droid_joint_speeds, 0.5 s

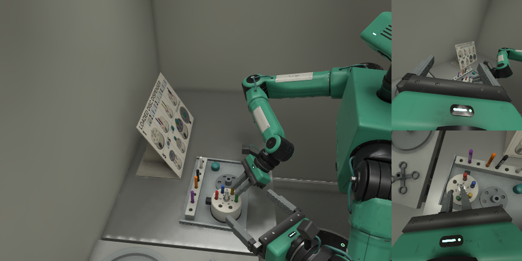R joints 75 6 -95 120 -147 86 83, 436 145 934, 55 34 -76, 53 -85 0, 20. L joints 0 36 66 137 -72 83 -15, 358 428 1217, 80 -59 -7, -60 -80 -3, 110. Torso joints 635. Base. Camera 330 859 1777, 26 -73 -63, -95 -31 -2

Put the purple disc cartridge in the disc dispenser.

[0.15, 0.24, 0.05, -0.33, 0.38, -0.82, -0.91, 0.77, 0.00, 0.00, 0.00, 0.00, 0.00, 0.00, 0.00, 0.00, 0.000, 0.000, 0.000, 0.000]
